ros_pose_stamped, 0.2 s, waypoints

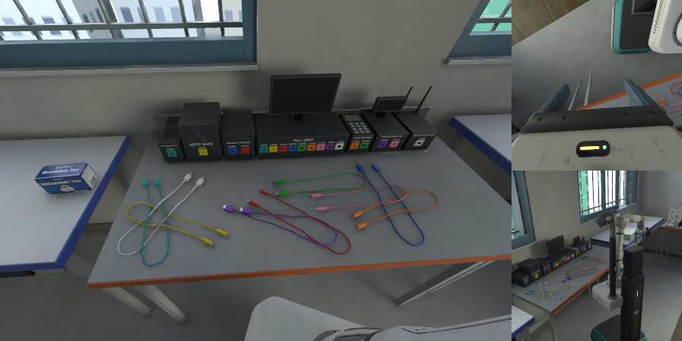R 174 -410 276, 2 1 -100, -5 100 0, 105. Base. Head 17 46. Camera 0 174 603, 66 21 -72, 30 -95 0
pose: {position: {x: 0.1740, y: -0.4100, z: 0.2760}, orientation: {x: -0.024, y: 1.000, z: 0.003, w: 0.008}}
gripper: {position: 0.1048}
base: {forward: 0.0000, left: 0.0000, turn_left: 0.000}
head: {pan: 0.304, tilt: 0.800}

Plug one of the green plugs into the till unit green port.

pose: {position: {x: 0.2005, y: -0.3633, z: 0.2618}, orientation: {x: -0.098, y: 0.995, z: 0.015, w: 0.030}}
gripper: {position: 0.0864}
base: {forward: -0.0003, left: 0.0000, turn_left: 0.000}
